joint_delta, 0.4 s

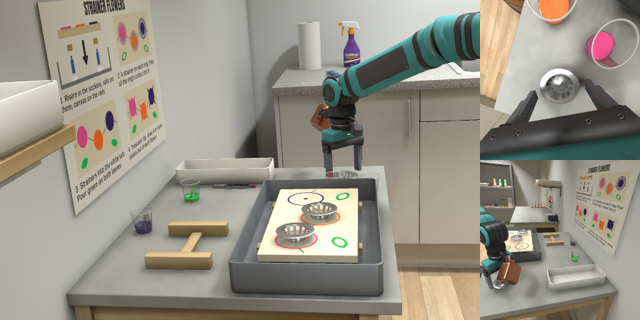R joints 54 4 109 0 67 1, 423 -489 35, 0 0 -100, 82 57 0, 91. Camera 543 1062 550, 10 -95 -29, -99 -8 -8

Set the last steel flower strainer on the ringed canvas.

R500503510500486498500
